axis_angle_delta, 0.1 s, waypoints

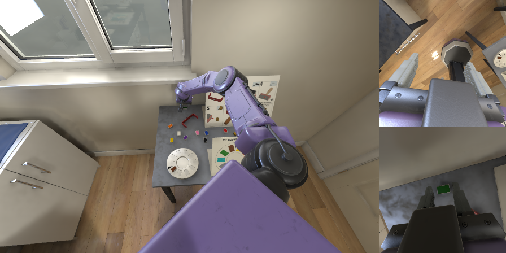R 639 -483 47, 29 -28 -91, -69 -72 0, 39. L 468 310 437, 0 0 -100, 0 -100 0, 94. Base. Head -42 54. Camera 105 -49 736, 44 -39 -81, -67 -74 0

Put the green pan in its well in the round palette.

right position: 0.1 -0.1 -0.4; rotation: 0.27 -0.37 0.89 0.4
left position: 0.0 0.0 -0.1
base: 0.0 0.0 0.1
head: 0.1 0.0
